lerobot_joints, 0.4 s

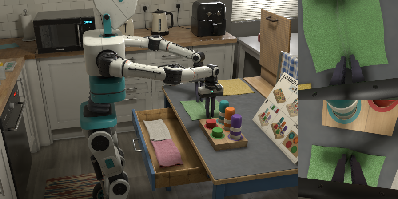R joints 84 26 -97 63 -91 79 -54, 583 -194 876, 1 0 -100, -100 -2 -1, 15. L joints 82 4 -95 48 95 -74 -46, 583 2 877, 0 -18 -98, -100 -2 0, 15. Torso joints 398. Base. Camera 3 -1851 1776, 13 90 -42, 99 -16 -3
{"right_j1.pos": 84.1, "right_j2.pos": 25.7, "right_j3.pos": -96.9, "right_j4.pos": 62.8, "right_j5.pos": -90.6, "right_j6.pos": 78.9, "right_j7.pos": -53.7, "right_grip.pos": 12, "left_j1.pos": 82.3, "left_j2.pos": 3.7, "left_j3.pos": -94.9, "left_j4.pos": 47.9, "left_j5.pos": 95.4, "left_j6.pos": -73.5, "left_j7.pos": -45.9, "left_grip.pos": 12, "t1.pos": 398.4, "forward.pos": 0.0, "left.pos": 0.0, "turn_left.pos": 0.0}

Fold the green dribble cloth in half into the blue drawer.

{"right_j1.pos": 83.9, "right_j2.pos": 25.5, "right_j3.pos": -96.9, "right_j4.pos": 62.3, "right_j5.pos": -90.6, "right_j6.pos": 78.7, "right_j7.pos": -53.9, "right_grip.pos": 7, "left_j1.pos": 82.1, "left_j2.pos": 3.3, "left_j3.pos": -94.8, "left_j4.pos": 46.8, "left_j5.pos": 95.6, "left_j6.pos": -73.8, "left_j7.pos": -46.5, "left_grip.pos": 7, "t1.pos": 398.1, "forward.pos": 0.0, "left.pos": 0.0, "turn_left.pos": 0.0}
